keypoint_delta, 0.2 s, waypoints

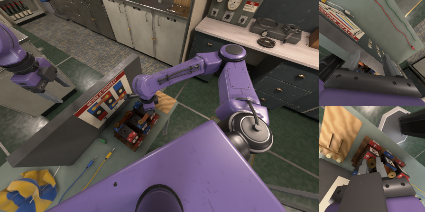R -53 520 251, 0 100 0, 21 0 -98, 26. L -384 342 245, 0 100 0, 2 0 100, 66. Base. Head -27 62. Camera 665, 0 88 47, 100 0 0

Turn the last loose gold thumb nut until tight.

R500500500524500484477500516 L500500500
